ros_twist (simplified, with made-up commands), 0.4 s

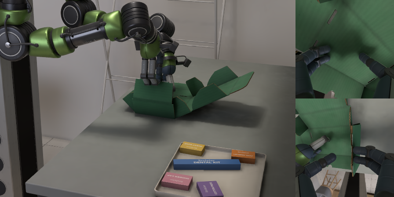R 424 -78 116, 13 22 -97, -9 -97 -24, 34, tips 0 -26 130, 12 25 130, -12 25 131. L 429 52 13, 2 -2 -100, 45 -89 3, 62, tips 0 40 139, 12 -39 140, -12 -39 139. Base. Camera 702 -1410 558, -21 91 -35, 97 23 2

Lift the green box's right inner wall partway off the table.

right_twist: {linear: {x: -0.002, y: -0.022, z: 0.028}, angular: {x: 0.01, y: 0.00, z: 0.00}}
right_gripper: {position: 0.034}
right_thumb: {thumb_x: 0.000, thumb_y: 0.000, thumb_z: 0.000}
right_index: {index_x: 0.000, index_y: 0.000, index_z: 0.000}
right_middle: {middle_x: 0.000, middle_y: 0.001, middle_z: -0.001}
left_twist: {linear: {x: 0.000, y: 0.000, z: 0.000}, angular: {x: 0.00, y: 0.00, z: 0.00}}
left_gripper: {position: 0.062}
left_thumb: {thumb_x: 0.000, thumb_y: 0.000, thumb_z: 0.000}
left_index: {index_x: 0.000, index_y: 0.000, index_z: 0.000}
left_middle: {middle_x: 0.000, middle_y: 0.000, middle_z: 0.000}
cmd_vel: {linear: {x: 0.000, y: 0.000}, angular: {z: 0.000}}
